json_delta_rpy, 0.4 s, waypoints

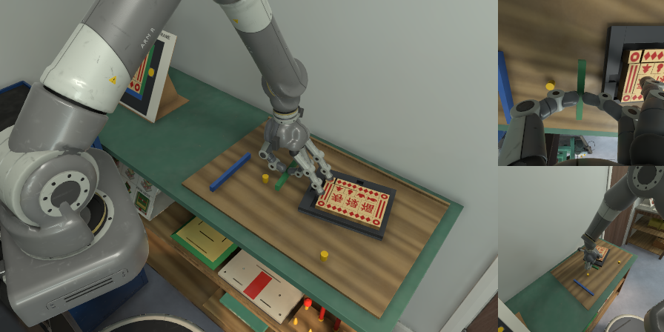R 582 123 74, 4 -9 -100, 51 -86 10, 4, tips 0 -16 158, 30 108 169, 0 12 160, -30 108 169. Camera 123 -485 805, 36 64 -68, 87 -49 0

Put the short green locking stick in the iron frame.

{"arm": {"position": {"x": 55.2, "y": -59.2, "z": -3.3}, "rotation": {"roll": 0.1, "pitch": -0.3, "yaw": 3.4}, "grip": 0.00, "thumb": {"thumb_x": 0.0, "thumb_y": 1.6, "thumb_z": -0.8}, "index": {"index_x": 0.0, "index_y": 0.6, "index_z": 0.0}, "middle": {"middle_x": 0.0, "middle_y": -3.2, "middle_z": -1.5}, "ring": {"ring_x": 0.0, "ring_y": 0.1, "ring_z": -0.1}}}
